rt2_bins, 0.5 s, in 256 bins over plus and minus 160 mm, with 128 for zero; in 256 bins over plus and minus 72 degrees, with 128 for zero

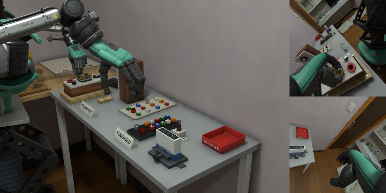R 261 -479 343, 1 -1 -100, 77 -63 1, 60, tips 15 9 124, 21 84 125, 4 84 125, -12 85 122, -27 87 109. L 390 384 127, -1 0 -100, -12 99 0, 24, tips 15 -28 124, 24 -66 125, 7 -66 125, -10 -40 66, -22 -39 60. Base. Camera -43 -1186 645, 43 82 -39, 88 -47 -3

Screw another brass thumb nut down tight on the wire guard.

0 128 128 128 128 128 128 94 128 128 128 128 128 128 128 128 128 128 128 128 128 128 128 131 126 121 128 129 161 191 128 128 128 128 128 128 128 128 128 128 128 128 128 128 128 128 128 128
